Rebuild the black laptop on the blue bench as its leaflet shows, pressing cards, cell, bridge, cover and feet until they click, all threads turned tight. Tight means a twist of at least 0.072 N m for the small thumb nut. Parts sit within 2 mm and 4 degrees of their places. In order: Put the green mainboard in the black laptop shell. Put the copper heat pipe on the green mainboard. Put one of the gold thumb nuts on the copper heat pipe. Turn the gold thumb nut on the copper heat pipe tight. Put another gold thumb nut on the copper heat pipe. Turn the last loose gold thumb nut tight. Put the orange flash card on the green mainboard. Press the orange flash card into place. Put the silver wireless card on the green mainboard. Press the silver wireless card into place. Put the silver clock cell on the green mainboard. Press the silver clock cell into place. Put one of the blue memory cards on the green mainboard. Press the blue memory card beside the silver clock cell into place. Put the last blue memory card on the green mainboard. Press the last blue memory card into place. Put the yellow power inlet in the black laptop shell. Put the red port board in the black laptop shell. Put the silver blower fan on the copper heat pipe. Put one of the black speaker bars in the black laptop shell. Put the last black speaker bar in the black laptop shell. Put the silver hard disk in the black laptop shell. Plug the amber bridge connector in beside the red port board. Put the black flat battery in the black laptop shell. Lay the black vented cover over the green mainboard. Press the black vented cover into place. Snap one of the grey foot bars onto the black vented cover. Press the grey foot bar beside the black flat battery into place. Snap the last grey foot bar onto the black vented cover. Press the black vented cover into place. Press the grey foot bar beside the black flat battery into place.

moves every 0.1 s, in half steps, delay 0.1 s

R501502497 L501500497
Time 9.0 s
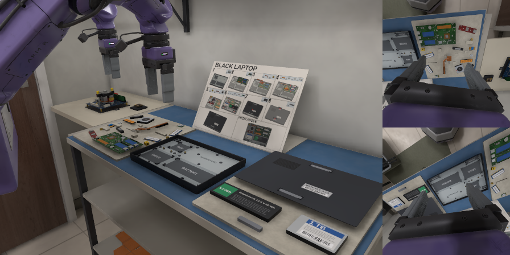C520 R476549443500600500452500588094e464484357 L423547524500600500452500587094e386468450

B505500500
B518500500
B535500499
B547500499
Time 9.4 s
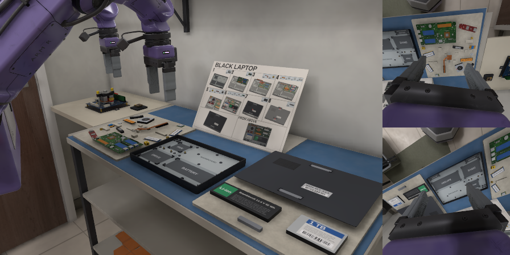C520 R478548444500600500452500587094e466483359 L426546525501600500451500587094e388468452

B549500499
B543500499
B529500499
hold
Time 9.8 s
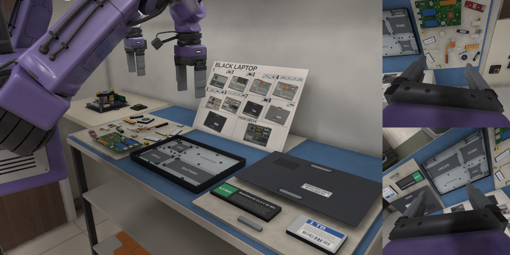C520 R499550457499600499452501588094e485484369 L447548538499600499452501588094e407468462

L490488478
hold
hold
hold
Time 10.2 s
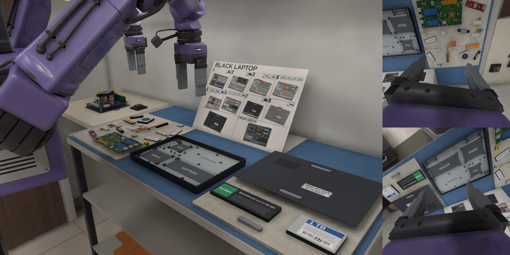C520 R496547452500600501452499588094e485483369 L444545533500600501452499588094e407467462

hold
hold
hold
hold
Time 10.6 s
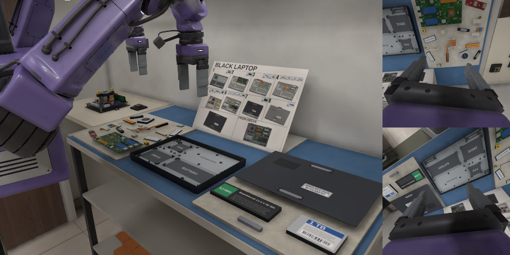C520 R497549456500600499452501588094e485484371 L445548537500600499452501588094e408468464

hold
hold
hold
hold
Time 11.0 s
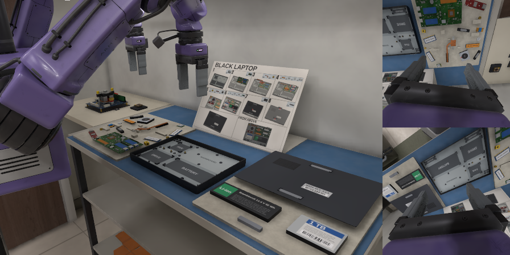C520 R497548453500600501452499588094e485483369 L445546534500600501452499588094e407468462

R506508499500504500500 L495516504500498500479
R516514486500508500500 L491528500500496500500
R537524460500516500500 L479546487500494500500
R553530431500524500500 L467562471500490500500
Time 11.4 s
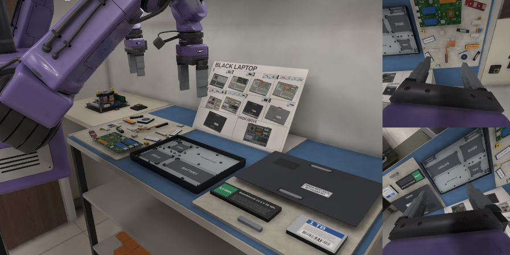C520 R499550453500600500455500589094e486484367 L444550536500600500450500587073e407468461

R565536410500530500500 L453580462500486500500e493496514
R569540409500532500500 L445596463500484500500e489494525
R561538425500530500500 L446596471500486500500
R552532440500524500500 L455584476500488500500
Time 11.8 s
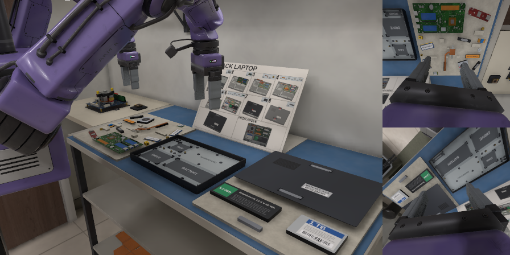C520 R509555439500600500470500596094e489486357 L436563530500600500444500583073e406467461

R545528448500522500500 L464566478500490500500
R545526443498520501500 L469556479500490500500
R550530434500524500500 L465564474500490500500
R555532430500526500500 L455580472500488500500
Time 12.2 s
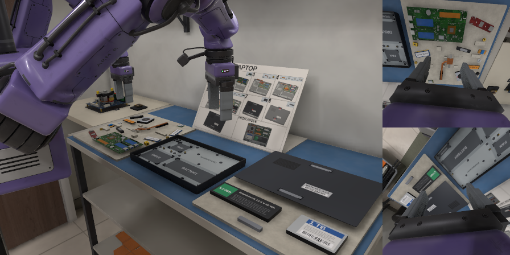C520 R516559431500600500482500598094e491488350 L430574527500600500439500579073e407467462

R552530438500524500500 L447596469500484500500
R544526446500520500500e500502489 L442604467500484500500
R542526447498520501500 L450596470501486502500
R547530442498522501500 L461582476501488502500
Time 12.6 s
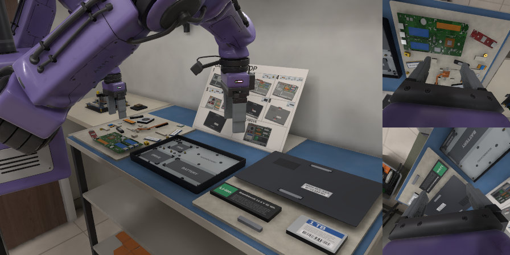C520 R524564422500600500495500600094e491490344 L421589523500600500433501574073e408468469

R553532436500526500500 L478564484e516520567
R555534432500526500500 L489548490500496500500e517520558
R550530439500522500500 L498530495
R542526447500520500500
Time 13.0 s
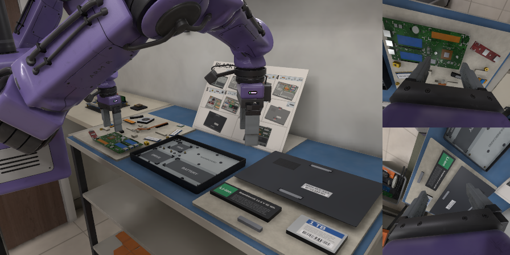C520 R532568412499600500509500600094e492493339 L418598521500600500430500572073e411471475

R544526446499520498500
R549530437499524498500
R552532434500526500500
R551532436500524500500
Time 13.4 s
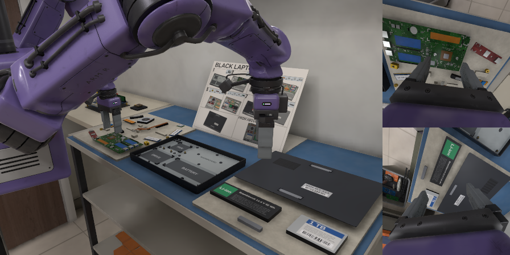C520 R539572403500600500521500598094e493496335 L417599521500600500430500572073e411471476

R546528445500522500500
R543526448500520500500
R550530441500524500500
R561536425500528500500
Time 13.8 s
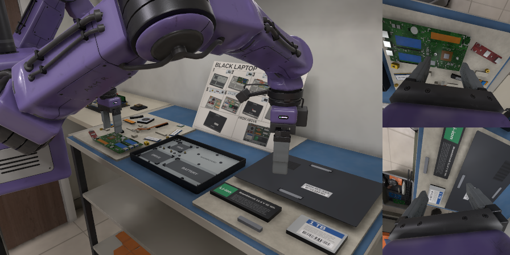C520 R546577394500600500532500595094e493499332 L417599521500600500430500572073e411471476

R568542416500532500500
R568542416500532500500
R555534432500526500500
R540524452499518498500
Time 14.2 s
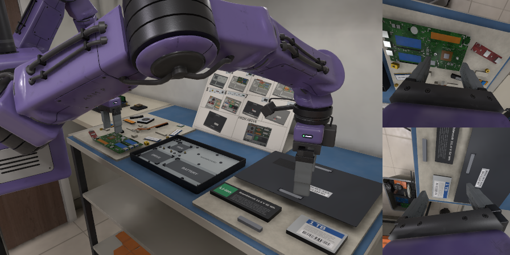C520 R555582383499600501546500589094e494503329 L418599521500600500430500572073e411471476

R523514473
hold
R505504496498502501500
hold
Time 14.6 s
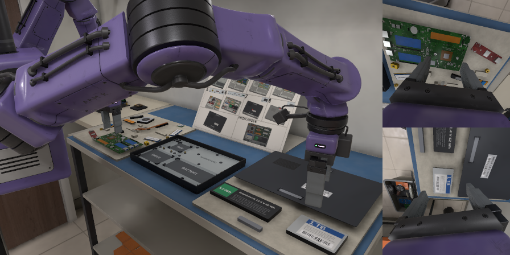C520 R559584378500600500552500586094e495505329 L417599521500600500430500572073e411471476

hold
R502504499500500500500
hold
hold
L507500495
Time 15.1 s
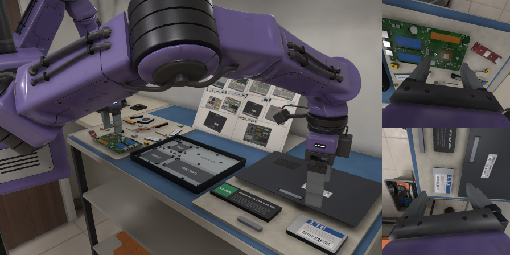C520 R558584378500600500552500585094e495505329 L417599521500600500430500572073e411471476

hold
hold
hold
hold
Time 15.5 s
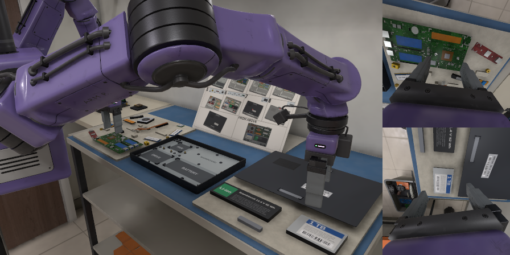C520 R558584378500600500552500585094e495505329 L418599520500600500430500572073e412471475

L499508494
L496514491
L493524488
L491526489
L493528490
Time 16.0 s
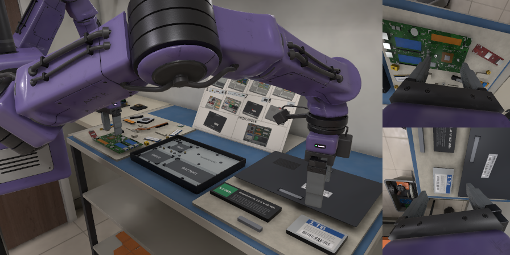C520 R558584378500600500552500585094e495505329 L417601520500600500430500572073e411472478

L497524493
L500516496
hold
hold
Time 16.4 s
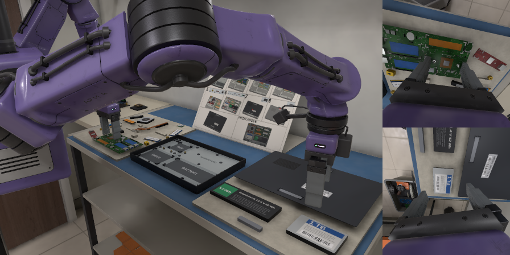C520 R558584378500600500552500585094e495505329 L416605519500600500430500572073e412473481

hold
L504500498501500502460
L504500498501500502460
L504500498500500500460
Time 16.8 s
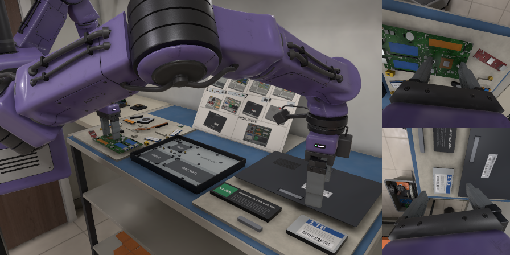C520 R558584378500600500552500585094e495505329 L416605519500600500430500572062e412473481

L503502497500500500490
L503500497500500500490
L501490497500500500490
L503474497
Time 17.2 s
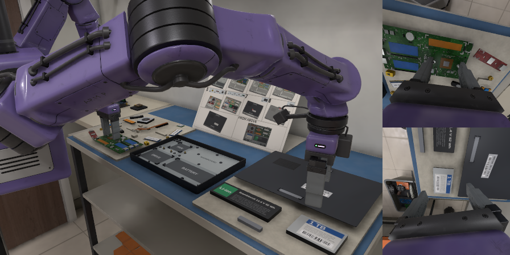C520 R558584378500600500552500585094e495505329 L416605519500600500430500572062e412473481

L512454493
L527438486
L557440471
L589448454
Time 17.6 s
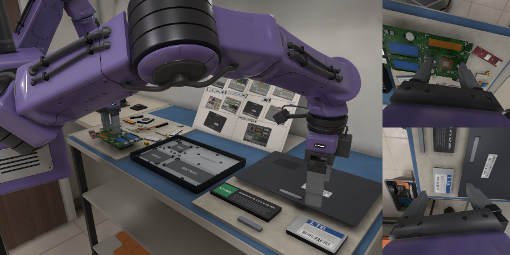C520 R558584378500600500552500585094e495505329 L419596517500600500430500572062e411470471

L620462439e503500453
L638470431e497498479
L646478425e495498509
L644484426e501500528
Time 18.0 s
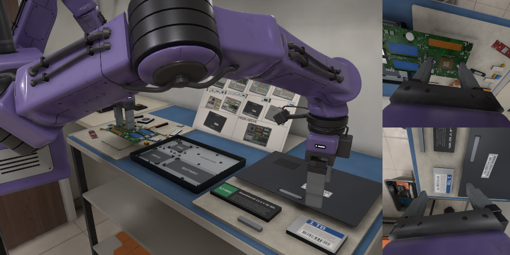C520 R559584378500600500552500585094e495505329 L435591509499600500430499572062e412470461

L627490436e506502539
L608496446e508506544
L585498459e508506544
L572500464e510508544
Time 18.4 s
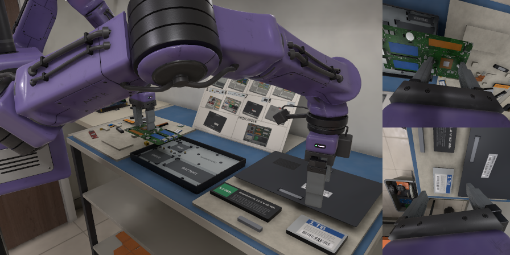C520 R558584378500600500552500585094e495505329 L455590499499600500430499572062e413471462

L577502462e516512541
L595504452e528522538
L618510440e542534541
L637514429e553548540
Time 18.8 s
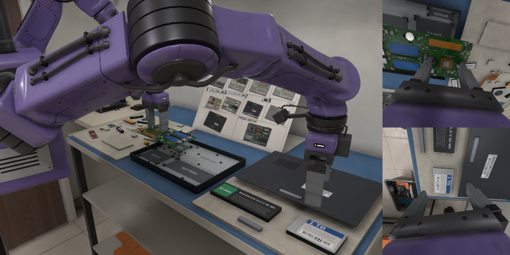C520 R558584378500600500552500585094e495505329 L470590492499600500430500572062e418474467

L644522426e563562540
L643530427e567574543
L625536437e562576541
L602540449e553572536
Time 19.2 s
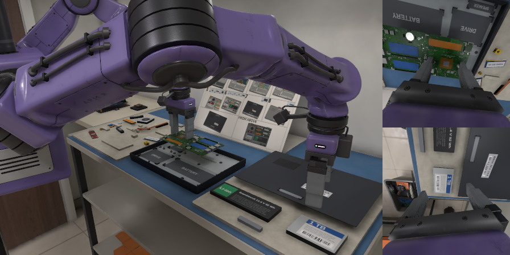C520 R558584378500600500552500585094e495505329 L491594480499600500431499572062e429486471

L568542466e536556532
L538540481e522538530
L516530493
hold
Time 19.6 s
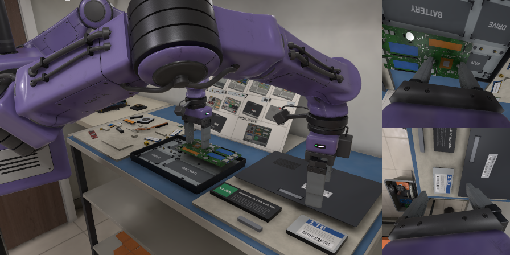C520 R558584378500600500552500585094e495505329 L500600476500600500430500572062e435494473

hold
L504504498
R504504498
hold
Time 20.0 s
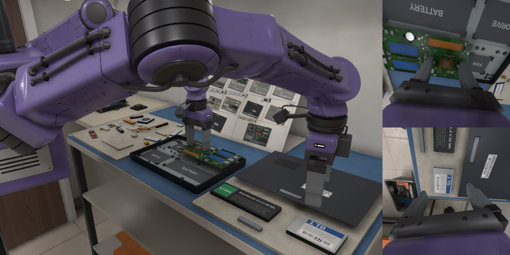C520 R558584378500600500552500585094e495505329 L500601476500600500430500572062e435494473

hold
hold
L502502499
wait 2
L502512504
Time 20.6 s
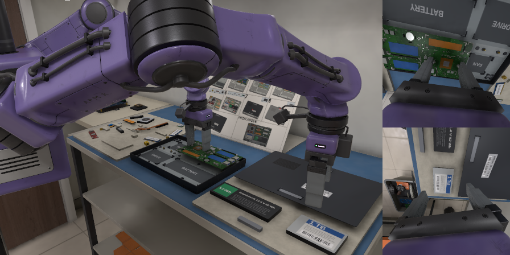C520 R558584378500600500552500585094e495505329 L500601476500600500430500572062e435494473

L502520505
L502526505
L502526504
L503524501
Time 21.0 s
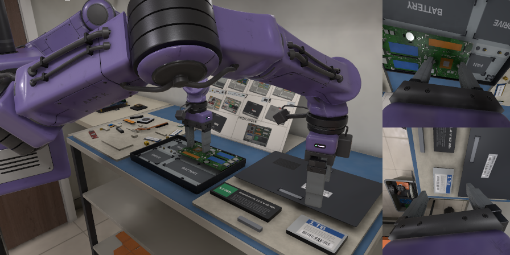C520 R558584378500600500552500585094e495505329 L500603477500600500430500572062e436496474

L502520499
L502514499
hold
hold
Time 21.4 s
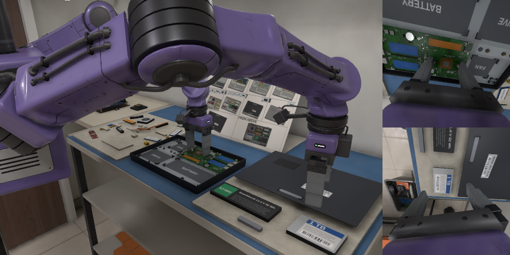C520 R558584378500600500552500585094e495505329 L500606477500600500430500572062e437498474

hold
hold
hold
L502506499500500500510
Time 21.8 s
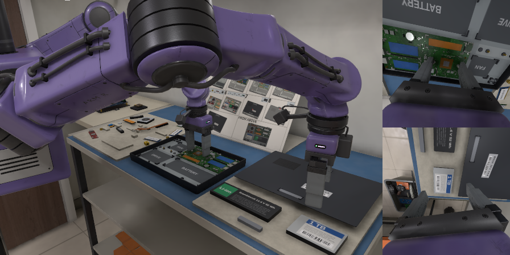C520 R558584378500600500552500585094e495505329 L500606477500600500430500572062e437498474

L502506499500500500504
hold
hold
hold
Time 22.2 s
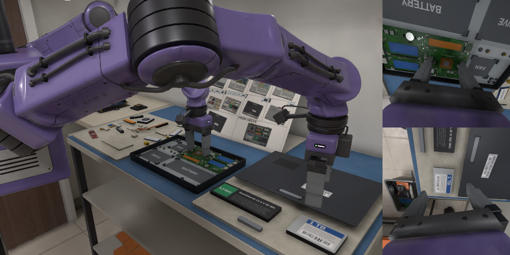C520 R558584378500600500552500585094e495505329 L500606477500600500430500572066e437498474

L504502500
L504496500
L504484500
L503470501
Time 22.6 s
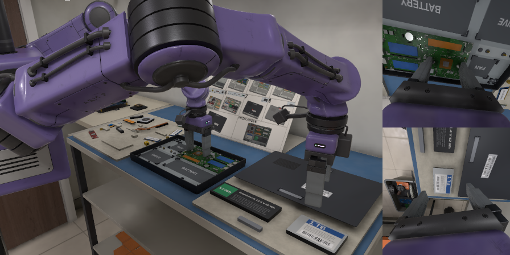C520 R558584378500600500552500585094e495505329 L500605477500600500430500572066e436497474

L499458503
L491456510500506500500
L482460519500516500500
L468468536500530500500
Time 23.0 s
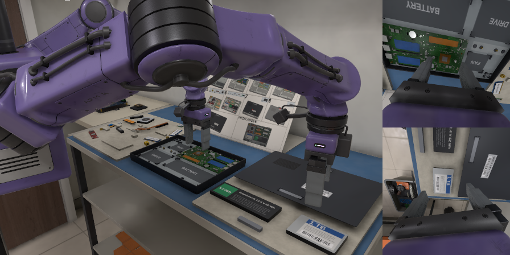C520 R558584378500600500552500585094e495505329 L498599479501600500432501574066e433492475

L450470555499544498500
L431472576498556496500
L413474595497570497500
L404480605497576497500e399464623
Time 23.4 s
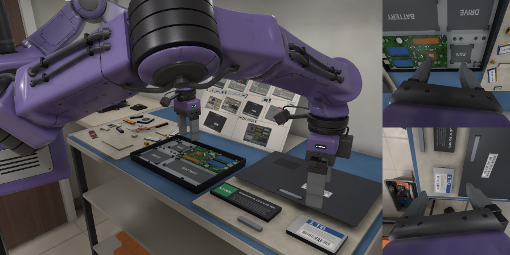C520 R558584378500600500552500585094e495505329 L488593489502600499455502589066e424485485

L404486605497576497500e394478623
L415492594498566496500e399490608
L431496576498556496500e413498586
L447500558501544497500e429504566
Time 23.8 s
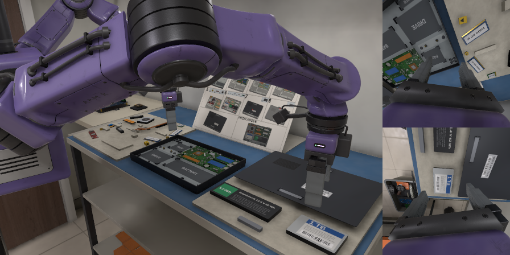C520 R558584379500600499552501586094e495505329 L474591505504600496492505600066e410482501

L459500542501534497500e443506553
L462500538501532497500e444510551
L455500548501536497500e433514558
L440504568501546497500
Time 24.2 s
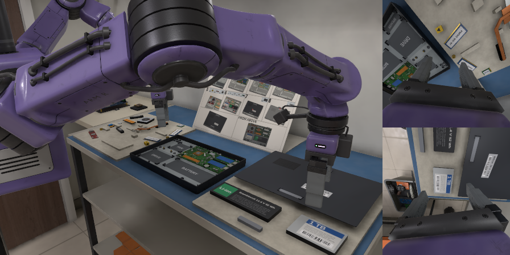C520 R559584378500600500552500585094e495505329 L467591512505600495512504599066e402482508

L422508586500560496500
L409512601499570494500
L402518604501576493500
L407524597501572493500e367572571
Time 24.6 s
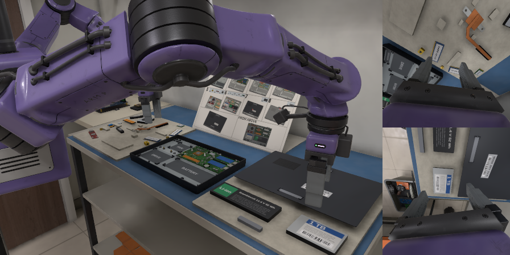C520 R558584378500600500552500585094e495505329 L454592528507600493546503589066e385487519

L419526584501564493500
L437528565502552495500
L455528546501538497500
L473530527502524499500
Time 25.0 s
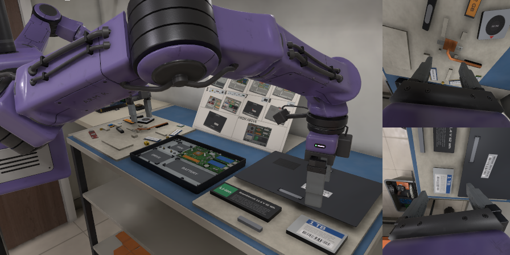C520 R558584378500600500552500585094e495505329 L442596540508599491572501570066e370496526

L489532514
L495528504
L500520500
hold
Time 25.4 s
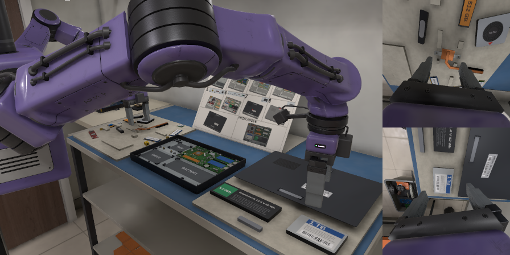C520 R559584378500600500552500585094e495505329 L440600541507599491575500566066e369499528

L502504499
hold
hold
L501500497500500500460
L501502497500500500460
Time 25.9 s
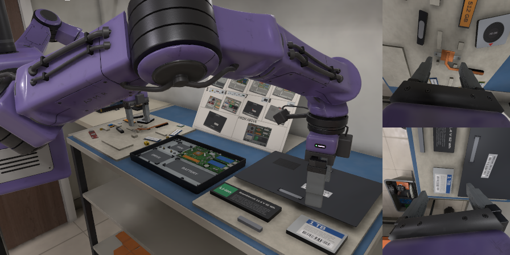C520 R559584378500600500552500585094e495505329 L440601542507599491575500566051e370499528

L501502497500500500466
hold
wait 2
L502506499
L500514504
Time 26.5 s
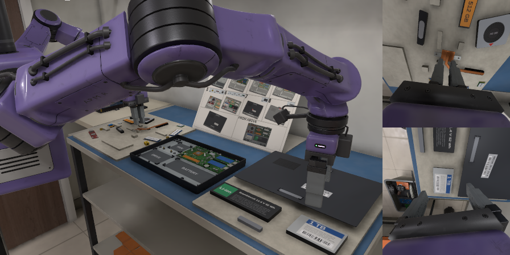C520 R558584378500600500552500585094e495505329 L440601541508599491575500566017e370499528

L500522504
L500528504
L501528502
L502526499
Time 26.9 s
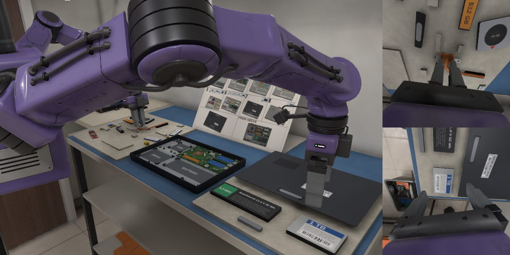C520 R558584378500600500552500585094e495505329 L440604542507599491575501566017e371500529

L504520498
hold
L501506497
hold
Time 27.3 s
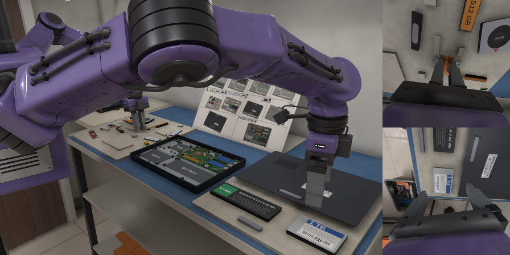C520 R559584378500600500552500585094e495505329 L440607542508599491575500566017e372501529

hold
hold
L501502497500498500483
hold
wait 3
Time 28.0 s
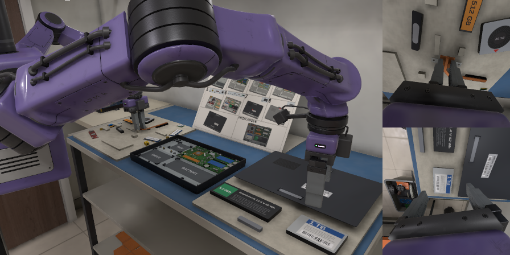C520 R559584378500600500552500585094e495505329 L440607542508599491575500567018e372501529

hold
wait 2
L502500499
L500490500
L500476500e475508502
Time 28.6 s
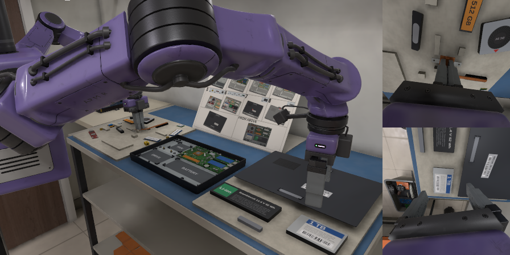C520 R559584378500600500552500585094e495505329 L440607542508599491575500567007e372501529

L504460498e471502499
L506450493
L515452485500490500500
L526460474501480502500
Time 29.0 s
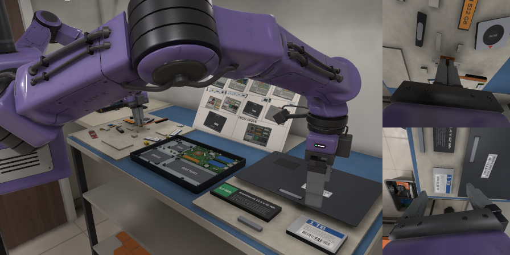C520 R558584378500600500552500585094e495505329 L441600542508599491574500567007e369499528

L545468452499464503500
L564470433497452503500
L587472410497438503500
L600474395498428505500e601450451
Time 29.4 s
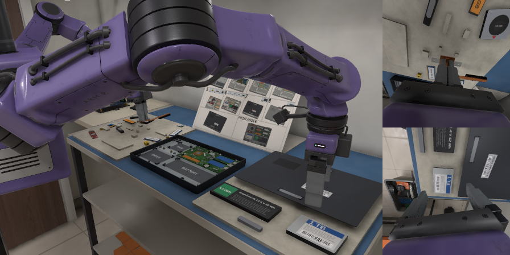C520 R558584378500600500552500585094e495505329 L449594533508599492556502583007e379491523

L604480389498424505500e606456443
L599486393498428505500e601466441
L585492410497438503500e583478446
L569496428499450503500e566488456
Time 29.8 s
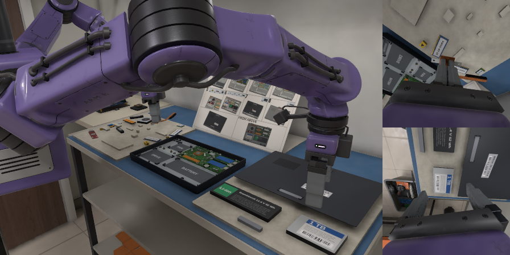C520 R559584378500600500552500585094e495505329 L465591517507600495520504598007e397483512

L552498444498460501500
L544498455501468502500
L546500451499466503500
L558502442500460504500
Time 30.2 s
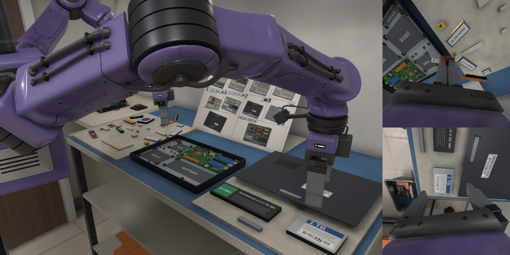C520 R558584378500600500552500585094e495505329 L472591508507600496499504600007e406482504

L576504423500446504500
L590508406501434506500
L599514393501426508500
L602520390503424507500
